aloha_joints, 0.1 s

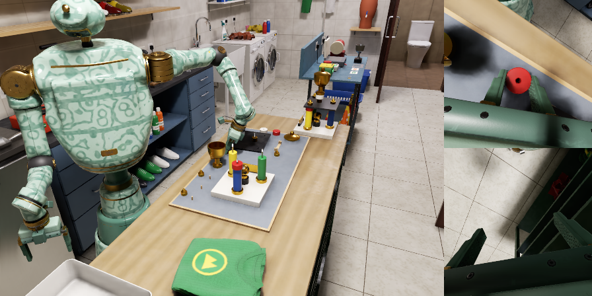R joints 6 2 -3 100 48 -127 49, 374 -235 806, 0 0 -100, 0 100 0, 110. L joints 89 121 -133 106 121 -72 61, 54 500 887, -18 -40 -90, -91 41 0, 36. Torso joints 414. Base. Camera 1295 78 1581, -84 27 -46, 32 95 -3
[1.559, 2.105, -2.328, 1.849, 2.107, -1.264, 1.072, 0.33, 0.109, 0.038, -0.056, 1.738, 0.832, -2.223, 0.854, 1.00, 0.414, 0.000, 0.000, 0.000]

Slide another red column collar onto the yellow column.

[1.528, 2.121, -2.281, 1.873, 2.119, -1.287, 1.085, 0.23, 0.109, 0.038, -0.056, 1.738, 0.833, -2.222, 0.854, 1.00, 0.414, 0.000, 0.000, 0.000]
